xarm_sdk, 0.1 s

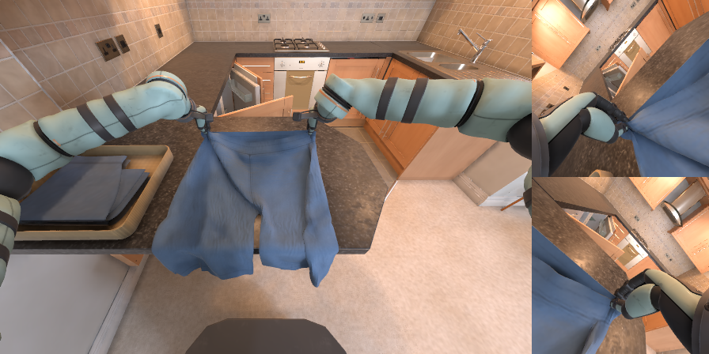R 641 -143 1050, 14 -1 -99, 99 -8 14, 0, tips 16 39 102, 19 47 106, 6 43 104. L 641 194 1050, 14 0 -99, -99 0 -14, 0, tips 11 -40 101, 19 -47 105, 3 -46 104. Base. Head 0 39. Camera 147 0 1363, 69 0 -73, 0 -100 0
right.set_servo_cartesian([641.1, -143.2, 1050.0, 172.0, -0.1, 85.4])
right.set_gripper_position(0)
right.move_thumb(15.7, 39.0, 102.3)
right.move_index(18.8, 46.9, 105.8)
right.move_middle(6.4, 43.2, 104.0)
left.set_servo_cartesian([641.3, 194.0, 1050.2, -172.0, -0.1, -90.3])
left.set_gripper_position(0)
left.move_thumb(11.5, -40.3, 101.2)
left.move_index(18.8, -46.5, 105.3)
left.move_middle(3.4, -45.7, 103.7)
base.move(0.0, 0.0, 0.0)
head.move(0.1, 39.0)

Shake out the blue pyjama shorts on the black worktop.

right.set_servo_cartesian([641.7, -143.2, 1050.3, 171.9, -0.1, 85.5])
right.move_thumb(17.9, 67.7, 83.3)
right.move_index(15.3, 21.6, 91.5)
right.move_middle(4.3, 34.6, 98.6)
left.set_servo_cartesian([642.1, 194.5, 1050.7, -171.9, -0.1, -90.2])
left.move_thumb(17.4, -66.4, 83.9)
left.move_index(15.6, -22.7, 91.9)
left.move_middle(3.6, -37.0, 99.3)
base.move(45.7, 0.0, -0.2)
